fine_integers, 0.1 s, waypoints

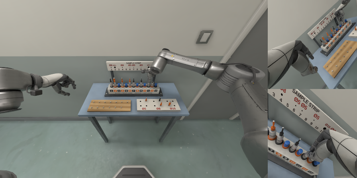R 730 -124 132, 6 -1 -100, 100 0 6, 1, tips 16 38 134, 18 61 135, 7 48 72, -11 45 63. L 507 362 230, 20 -7 -98, -92 33 -21, 18, tips 15 -27 134, 17 -75 136, 7 -47 80, -11 -44 71. Base. Head 0 43. Camera 137 1 593, 72 0 -69, 0 -100 0
72983,-12418,13196,21823,21905,602,59,1641,3757,13420,1772,6111,13545,698,4761,7213,-1065,4524,6339,50671,36228,23018,-17388,24556,-2529,1775,1466,-2677,13405,1677,-7451,13577,687,-4693,7984,-1063,-4365,7105,0,0,0,2,7579

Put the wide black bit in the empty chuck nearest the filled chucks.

73177,-12390,12482,21915,22010,415,0,1640,4157,13320,1834,5537,13390,694,4759,7145,-1070,4574,6345,50662,36164,23042,-17537,24462,-2489,1816,1460,-2651,13402,1662,-7424,13570,705,-4681,7914,-1062,-4386,7082,3,26,-7,-7,7556
